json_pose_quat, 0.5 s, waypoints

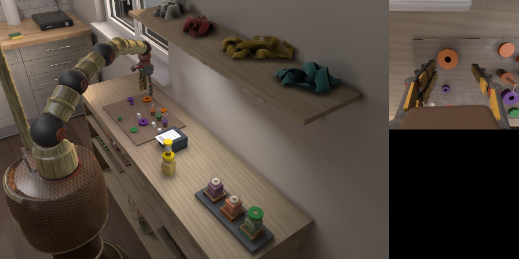R 721 450 97, 0 -1 -100, -1 -100 1, 76. Base. Camera -130 -1107 1112, 50 63 -60, 79 -61 2
{"arm": {"position": [0.721, 0.450, 0.097], "rotation": [0.003, 1.000, -0.003, -0.002], "gripper": 0.076}, "base": [0.000, 0.000, 0.000]}

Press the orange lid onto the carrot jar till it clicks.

{"arm": {"position": [0.725, 0.468, 0.068], "rotation": [-0.001, 1.000, -0.003, -0.001]}}
